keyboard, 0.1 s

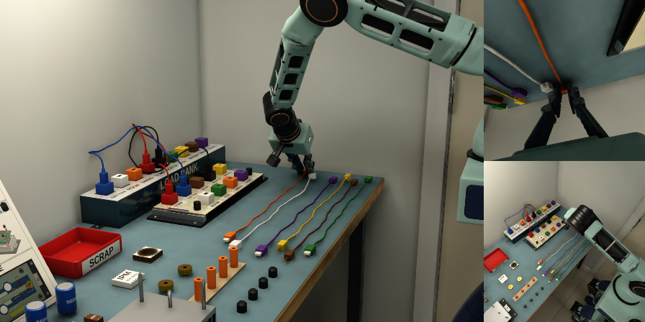R 161 455 1568, 29 71 64, -91 -1 42, 16. Base. Camera 479, 0 27 96, 100 1 0

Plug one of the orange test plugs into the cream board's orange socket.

> r16 s6 e1 j3 x16
